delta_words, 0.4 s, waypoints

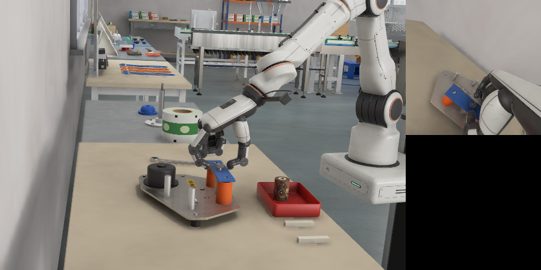R 61 411 1361, -3 100 -1, -97 -3 -26, 23, tips 24 35 154, 24 98 156, 9 61 100, -14 60 85, -31 57 77. Base. Camera 1347, 1 23 97, 100 -6 0

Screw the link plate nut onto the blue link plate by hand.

R right 9 up 57 away 18 tipnear 3 cw 13 tipleft 23 close 4t500503501i500497501m500500506r500497508l501499506 B500500500
